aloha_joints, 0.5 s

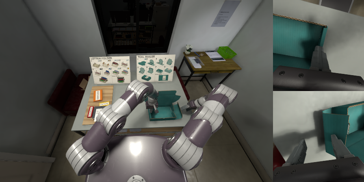R joints 48 77 -5 78 28 51 -72, 404 -451 67, 9 45 -89, -7 89 44, 67. L joints -43 67 3 77 7 36 39, 395 -142 78, -9 -1 -100, -4 100 -1, 0. Torso joints 853. Base. Camera 13 -5 871, 61 -2 -79, -4 -100 0
[-0.743, 1.166, 0.058, 1.348, 0.122, 0.628, 0.681, 0.00, 0.837, 1.339, -0.096, 1.360, 0.485, 0.894, -1.265, 0.71, 0.853, 0.000, 0.000, 0.000]

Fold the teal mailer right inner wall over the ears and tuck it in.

[-0.741, 1.188, 0.058, 1.329, 0.135, 0.628, 0.664, 0.00, 0.687, 1.285, -0.067, 1.439, 0.386, 0.901, -1.002, 0.71, 0.852, 0.000, 0.000, 0.000]
